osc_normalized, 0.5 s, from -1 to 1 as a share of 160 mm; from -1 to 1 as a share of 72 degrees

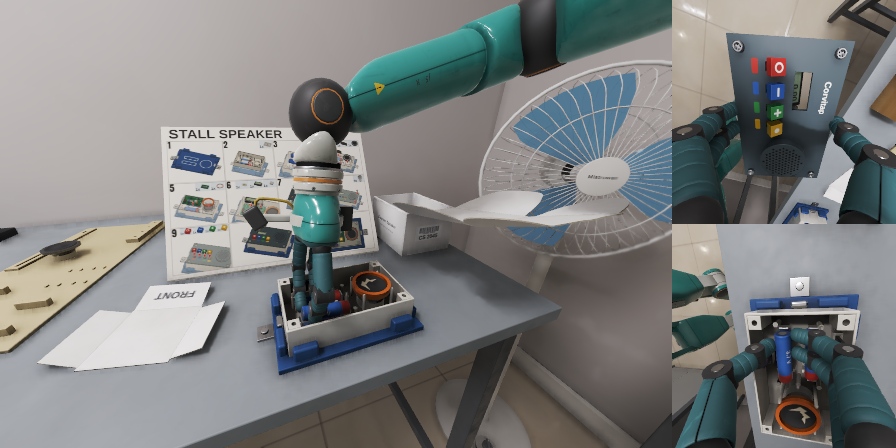R 357 -213 43, -10 19 -98, 88 -44 -17, 15, tips 0 -17 145, 12 15 147, -12 15 147. L 335 269 136, 0 1 -100, 99 -17 0, 97, tips 0 59 145, 12 -56 147, -12 -56 147. Base. Head -46 22. Camera 173 -67 253, 64 -67 -37, -72 -69 0

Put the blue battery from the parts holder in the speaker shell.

[-0.003, -0.004, 0.075, 0.000, 0.000, 0.000, 0.69, 0.000, -0.017, 0.001, 0.000, 0.008, 0.001, 0.000, 0.008, 0.001, 0.000, 0.000, 0.000, 0.000, 0.000, 0.000, -0.30, 0.000, 0.000, 0.000, 0.000, 0.000, 0.000, 0.000, 0.000, 0.000, 0.000, 0.000, 0.000, 0.000, 0.000]
